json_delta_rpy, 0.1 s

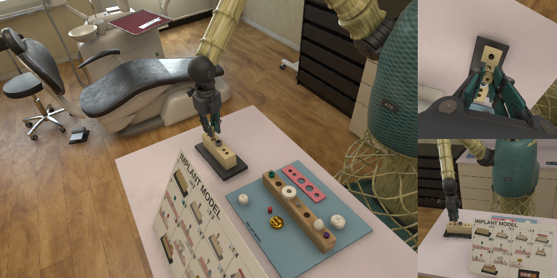R 748 -227 128, -1 -1 -100, -99 -15 1, 19. Base. Camera 982 545 794, -20 -72 -66, -92 37 -12

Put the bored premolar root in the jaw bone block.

{"arm": {"position": {"x": 0.9, "y": -0.1, "z": -7.4}, "grip": 0.08}}
